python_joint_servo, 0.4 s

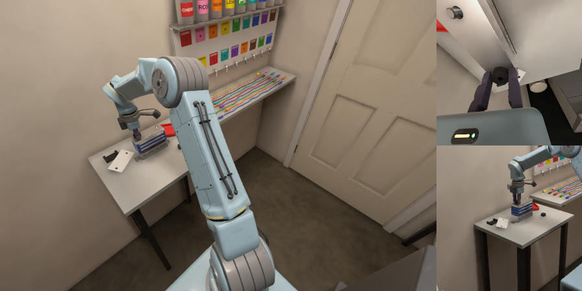R joints 21 41 27 82 -40 72 -87, 639 -54 120, 0 0 -100, -97 23 0, 28. Torso joints 463. Base. Camera -1 127 635, 52 -50 -69, -70 -72 0
arm.servo_j([0.370, 0.720, 0.470, 1.436, -0.703, 1.260, -1.520])
arm.gripper.move(0.028)
torso.move(0.463)
base.move(0.000, 0.000, 0.000)

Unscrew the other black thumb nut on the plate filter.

arm.servo_j([0.470, 0.765, 0.626, 1.417, -0.838, 1.315, -2.317])
arm.gripper.move(0.000)
